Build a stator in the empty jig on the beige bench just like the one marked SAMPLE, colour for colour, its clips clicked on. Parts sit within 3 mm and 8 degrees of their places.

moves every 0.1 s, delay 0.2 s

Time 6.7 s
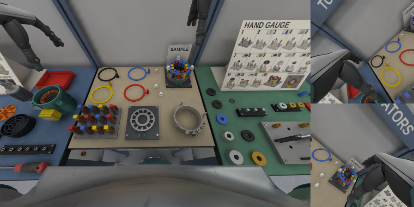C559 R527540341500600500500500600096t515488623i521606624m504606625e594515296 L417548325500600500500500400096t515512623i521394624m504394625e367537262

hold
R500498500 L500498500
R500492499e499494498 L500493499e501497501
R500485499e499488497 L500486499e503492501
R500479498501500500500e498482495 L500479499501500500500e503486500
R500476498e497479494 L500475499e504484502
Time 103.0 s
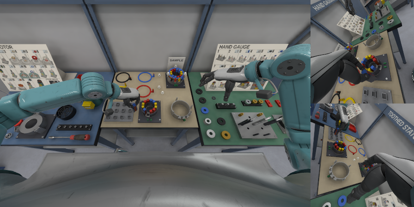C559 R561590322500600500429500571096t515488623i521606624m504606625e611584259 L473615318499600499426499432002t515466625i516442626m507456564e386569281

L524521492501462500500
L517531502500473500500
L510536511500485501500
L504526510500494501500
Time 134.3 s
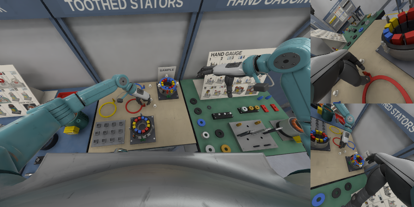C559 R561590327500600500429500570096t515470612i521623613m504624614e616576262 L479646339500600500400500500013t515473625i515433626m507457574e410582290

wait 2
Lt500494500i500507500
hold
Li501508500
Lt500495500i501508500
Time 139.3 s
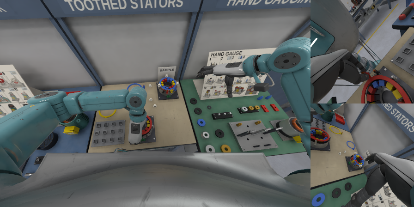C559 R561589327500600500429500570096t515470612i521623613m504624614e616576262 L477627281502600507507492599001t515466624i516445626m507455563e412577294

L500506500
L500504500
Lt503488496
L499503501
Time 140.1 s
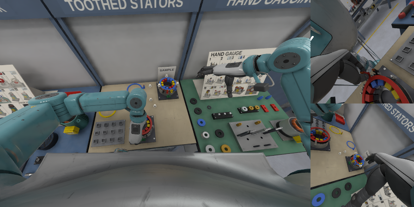C559 R561590327500600500429500570096t515470612i521623613m504624614e616576262 L477629282502600508507492599000t514465624i516444626m507455563e412577294

L499493500
L500494500
L500497500
hold
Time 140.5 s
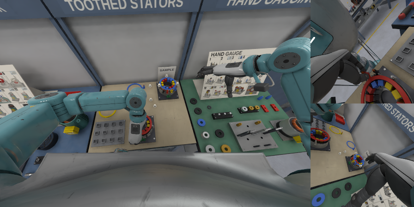C559 R561590327500600500429500570096t515470612i521623613m504624614e616576261 L476627281502600508507492599001t516465624i516444626m507455563e412577294

hold
L499498502495501496500
L499497503490501492500
L499500501492501493500
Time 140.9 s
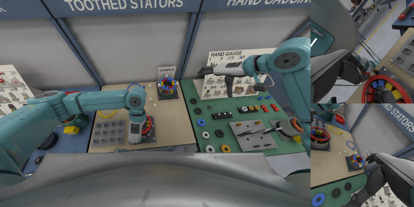C559 R561589327500600500429500570096t515470612i521623613m504624614e616576262 L476627281503600507507493600001t516465624i516444626m507455563e411577294

L499504500
hold
hold
L500500500
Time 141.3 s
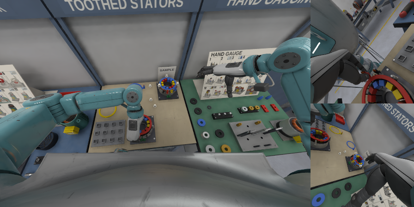C559 R561589327500600500429500570096t515470612i521623613m504624614e616576262 L476627282510599498508502600001t516465624i516444626m507455563e409577292

hold
hold
L501500499503501502500
L501500499505502504500
L501500500504502504500
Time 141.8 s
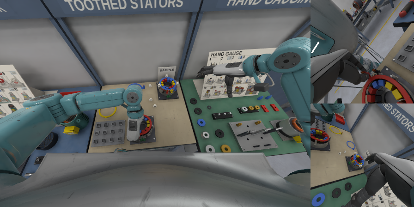C559 R561589327500600500429500570096t515470612i521623613m504624614e616576262 L476627282509600499509500600001t516465624i516444626m507455563e410577293

hold
hold
hold
L500501499
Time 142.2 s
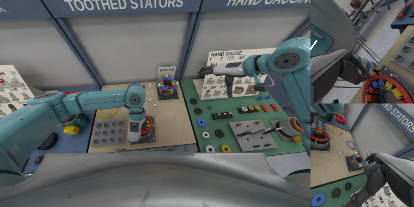C559 R561589327500600500429500570096t515470612i521623613m504624614e616576262 L476627282506600502510497599001t516465624i516444626m507455563e411577294

L500502499
L499505499
L499506500
L500504500
hold
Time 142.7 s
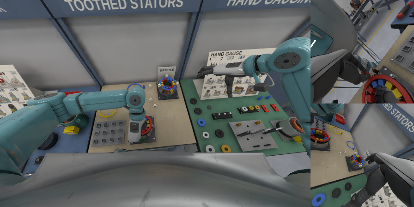C559 R561589327500600500429500570096t515470612i521623613m504624614e616576262 L476629281505600502510497599001t516465624i516444626m507455563e411578293

hold
L500500500
hold
L500503500
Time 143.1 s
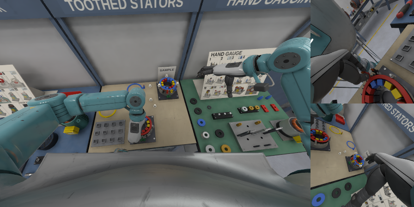C559 R561589327500600500429500570096t515470612i521623613m504624614e616576262 L476629281506600502510497599001t516465624i516444626m507455563e411578293

L500507500
L500508500
hold
L500501500
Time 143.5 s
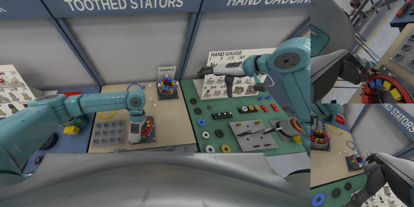C559 R561589327500600500429500570096t515470612i521623613m504624614e616576262 L476632281506600502510497599001t516465624i516444626m507455563e411579293

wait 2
L500501500t501494498i501506498
Lt501500500i500501500
L500501500t500501500i500499500
Lt500501500i500498500
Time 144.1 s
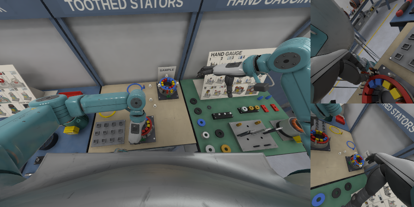C559 R561589327500600500429500570096t515470612i521623613m504624614e616576262 L476632281506600502510497599001t516466624i516444626m507455563e411579293

L500497500t500502500i500498500
L499491501499499500500t501503500i500497500
L496478506499494500500t500508500i499490499m500501504
L491470512500487500500t500506500i499491499e482483503
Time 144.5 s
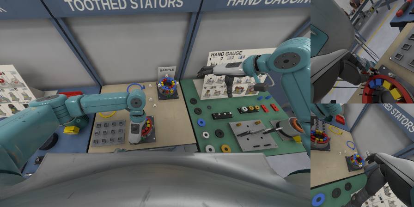C559 R561590327500600500429500570096t515470612i521623613m504624614e616576262 L476630282506600502510497599005t515468624i516441626m507455563e411578293

L484478521500477500500t499503500i499494500m500501508
L478492528499468501500
L475500532499463501500
L475501534500462500500m499499503
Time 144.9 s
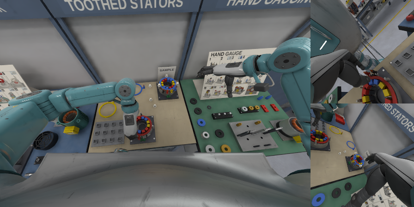C559 R561590327500600500429500570096t515470612i521623613m504624614e616576262 L470622290504600503478498598014t515474624i515433626m507457570e400572291

L475502534500462500500m499500502
L476501533499463500500m500500502
L475501533499463500500m500500502
L475501534500463501500
